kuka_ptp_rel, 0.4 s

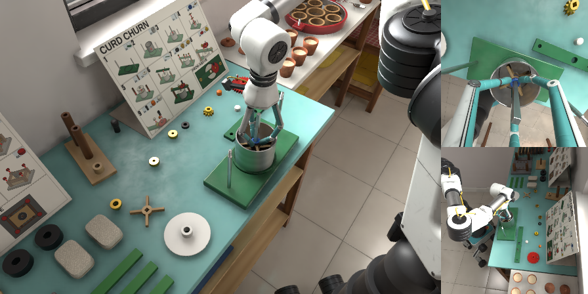R joints 74 117 -97 136 -101 70 -9, 182 -416 897, -1 0 -100, -86 -51 1, 18, tips 0 -14 199, 14 8 199, -13 8 199. Torso joints 392. Base. Camera 401 134 1556, -14 -63 -76, -98 22 0

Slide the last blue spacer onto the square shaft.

GRIP(23.8)
SET_thumb({thumb_x 0.0, thumb_y -7.5, thumb_z 1.2})
SET_index({index_x 10.3, index_y 6.6, index_z 3.5})
SET_middle({middle_x -9.3, middle_y 3.5, middle_z 2.7})
